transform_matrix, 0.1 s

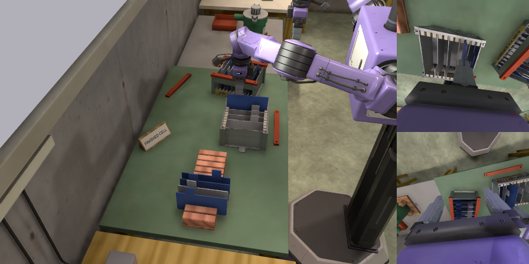R 320 -240 292, 0 0 -100, 0 100 0, 94. L 507 -7 166, 0 0 -100, 3 -100 0, 1. Base. Camera 406 1103 944, 17 -73 -66, -98 -21 -2
right matrix: -1.000 0.000 -0.001 0.320 0.000 1.000 0.001 -0.240 0.001 0.001 -1.000 0.292; gripper: 0.094
left matrix: 0.999 0.033 -0.001 0.507 0.033 -0.999 -0.001 -0.007 -0.001 0.001 -1.000 0.166; gripper: 0.001
base: 0.000 0.000 0.000

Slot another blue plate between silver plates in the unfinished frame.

left matrix: 0.999 0.033 -0.001 0.506 0.033 -0.999 -0.002 -0.007 -0.001 0.002 -1.000 0.121; gripper: 0.000
